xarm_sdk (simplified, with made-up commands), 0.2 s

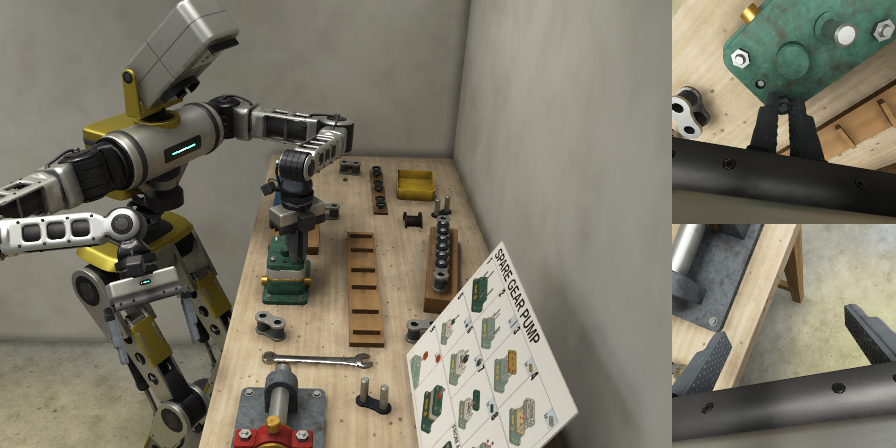R 415 -409 134, 52 -27 -81, -46 -89 0, 110. L 416 3 104, 0 0 -100, 39 92 1, 12. Base. Camera 1094 -1014 826, -44 77 -47, 86 51 2
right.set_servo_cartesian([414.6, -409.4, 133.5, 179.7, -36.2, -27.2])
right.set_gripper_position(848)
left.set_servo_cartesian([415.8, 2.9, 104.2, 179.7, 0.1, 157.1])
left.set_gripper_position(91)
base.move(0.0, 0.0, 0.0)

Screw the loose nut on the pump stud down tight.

right.set_servo_cartesian([414.6, -409.4, 133.5, 179.7, -36.2, -27.3])
right.set_gripper_position(850)
left.set_servo_cartesian([415.7, 2.9, 104.3, 179.7, 0.1, 128.1])
left.set_gripper_position(0)
